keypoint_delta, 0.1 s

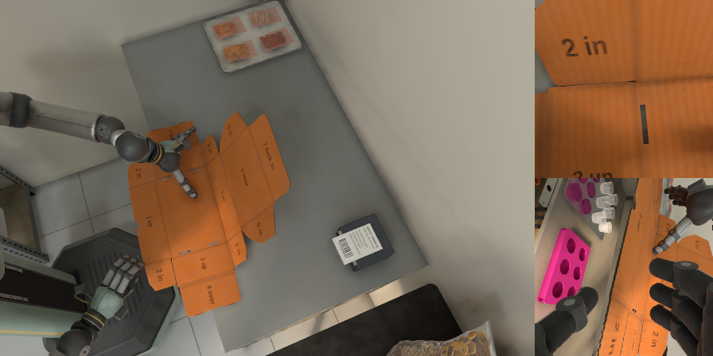R -368 1149 194, 44 31 85, 9 -95 30, 43, tips 0 -31 145, 23 30 147, 0 30 147, -23 30 146. L -226 1153 514, 53 83 17, 16 10 -98, 126, tips 0 102 125, 23 -102 129, 0 -102 129, -23 -101 129. Base. Camera 1929, 0 93 37, 100 0 0

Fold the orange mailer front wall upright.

R502510543498506499504498500t500500500i500500500m500500500r500500500 L502517499496504501496502501t500500500i500500500m500500500r500499499
